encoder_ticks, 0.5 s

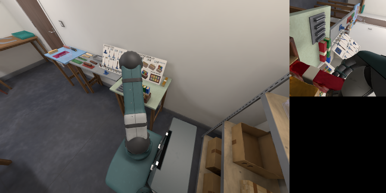R joints 58 39 120 -44 -70, 360 -527 189, -14 -84 -52, 99 -16 -1, 26, tips 15 27 124, 24 68 125, 7 69 125. Torso joints 708. Base. Head -64 50. Camera -26 104 855, 28 -58 -77, -90 -44 0
2707,2495,3410,1550,1249,26,15,27,124,24,68,125,7,69,125,708,0,0,2048,1320,2618

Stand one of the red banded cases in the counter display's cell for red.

2707,2518,3407,1527,1249,12,16,31,124,24,66,125,6,67,125,708,0,0,2048,1320,2618
